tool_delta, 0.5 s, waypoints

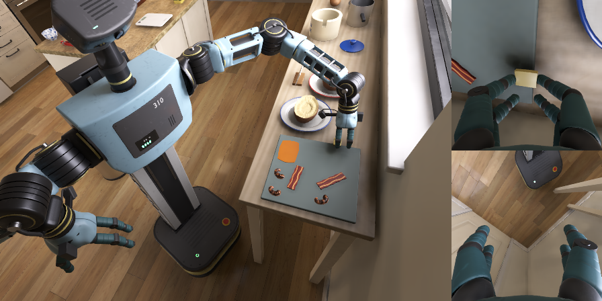R -344 520 170, 0 100 0, 94 0 35, 112, tips 19 -66 131, 19 66 131, -19 66 131, -19 -66 131. L 342 746 593, 7 97 -23, 35 19 92, 30, tips 19 22 131, 19 -24 131, -19 -20 131, -19 20 131. Base. Camera 788, -10 78 62, 99 12 0

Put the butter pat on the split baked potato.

R500500500t500500500i500500500m500500500r500500500 L494475458500500500485t500498500i500503499m500500500r500499500 B500500500
